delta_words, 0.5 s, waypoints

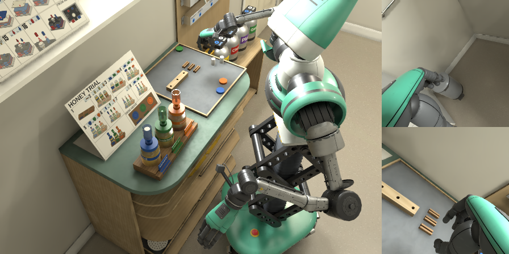R 64 1113 1514, -6 100 2, -86 -7 51, 20, tips 15 22 124, 15 71 125, 7 43 74, -10 40 67, -22 39 60. L 71 1113 550, 1 100 -1, 79 0 61, 96, tips 15 12 123, 21 -106 124, 4 -106 125, -12 -107 122, -28 -104 102. Base. Camera 2083, 0 74 67, 100 1 0

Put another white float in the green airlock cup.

R right 50 down 86 away 85 tipnear 1 cw 9 tipright 3 open 1t500499500i500500500m500500500r500500500l500500500 L right 0 B500500500
